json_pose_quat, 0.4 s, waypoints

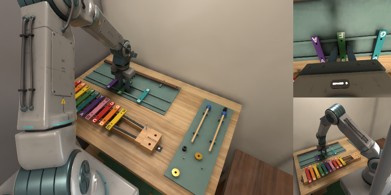R 537 211 846, -1 0 -100, 4 -100 0, 29. Camera 67 -213 1436, 58 36 -73, 53 -85 1
{"arm": {"position": [0.537, 0.211, 0.846], "rotation": [0.000, -1.000, -0.020, 0.005], "gripper": 0.029}}

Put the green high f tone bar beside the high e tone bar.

{"arm": {"position": [0.537, 0.211, 0.843], "rotation": [0.000, -1.000, -0.020, 0.002], "gripper": 0.013}}
